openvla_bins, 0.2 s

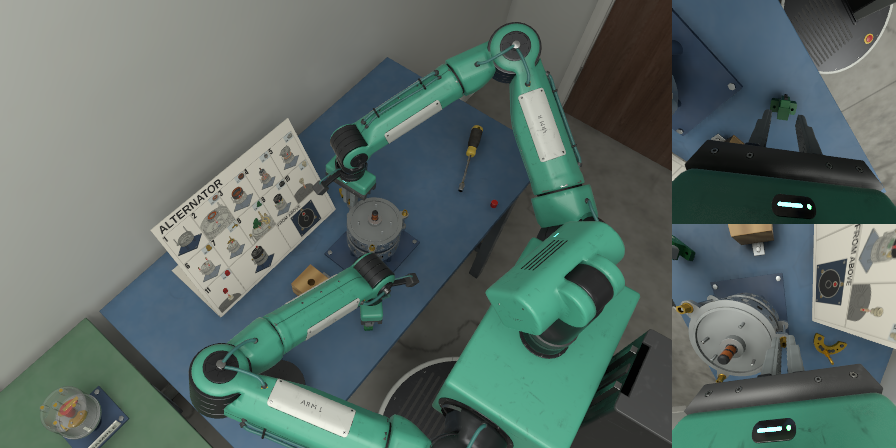R 35 -60 1351, 2 49 87, -79 -52 31, 9. L 77 211 1316, 1 51 86, 4 86 -51, 36. Camera 1306, -2 -50 -87

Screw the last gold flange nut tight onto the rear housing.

128 128 128 128 142 150 0 128 128 128 128 128 128 83
